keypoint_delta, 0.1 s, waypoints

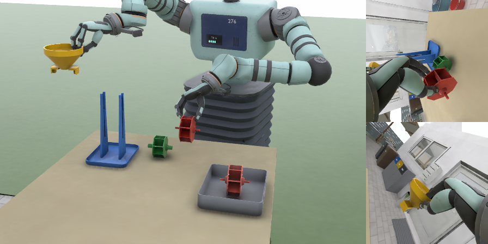R -281 225 1280, -46 83 -32, -69 -56 -46, 0, tips 13 33 103, 18 41 105, 4 44 105. L 30 438 1373, -14 78 -61, 97 0 -22, 30, tips 13 -18 104, 17 -60 105, 3 -61 105. Base. Camera 1366, 1 31 95, 100 -3 0

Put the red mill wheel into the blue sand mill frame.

R499500500501500500501500500t511547456i496469477m501486491 L452458515484477479510477472t502474491i500518494m500510497 B500500500
